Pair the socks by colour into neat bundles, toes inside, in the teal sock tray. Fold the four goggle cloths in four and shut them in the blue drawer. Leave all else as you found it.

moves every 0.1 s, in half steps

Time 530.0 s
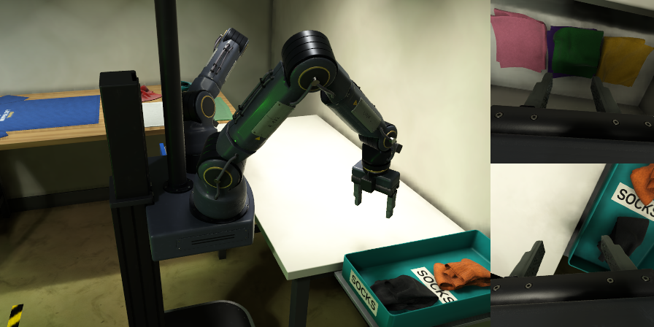C527 R590658493512599512572499431081e533550452 L455703657506600502536500407055e491578647

hold
hold
L493490510500494500500
L485476519499488502493
L475462530498482504500
L469456536498478504490
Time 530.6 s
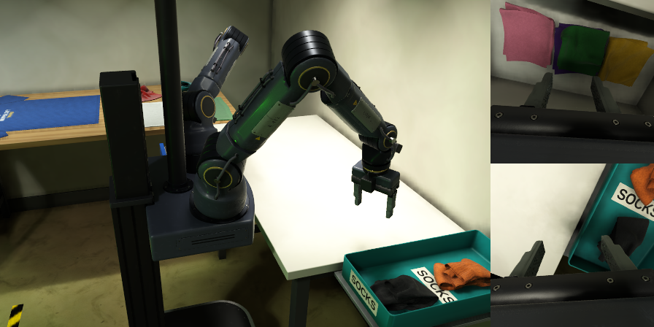C527 R590658493512599512572499431081e533550452 L452698661505600502544500410055e492576646

L473460533499480502500
L480470524499486502500
L489484512
hold
hold
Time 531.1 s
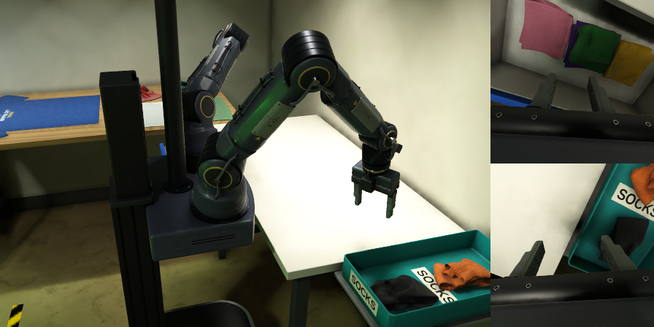C527 R590658493512599512572499431081e533550452 L448692667503600502553500416045e492574645

hold
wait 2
L491496495498492499500e506506501
L484492491498484499497
L476490489496476498500
L469488486494470494500
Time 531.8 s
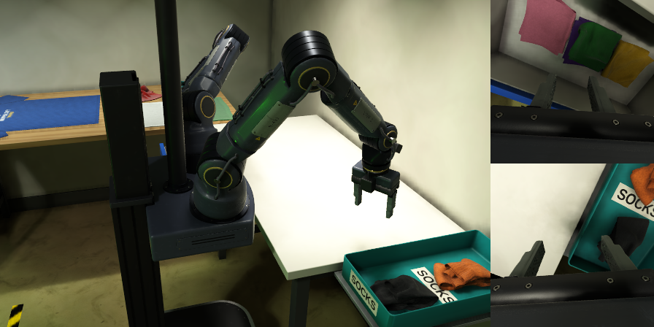C527 R590658493512599512572499431081e533550452 L445691666504600500563498422045e491575645

L466488484492468493500
L463490484492468493500
L465494485493468492500
L464494483493468492496
L463496480493468492500e470518518
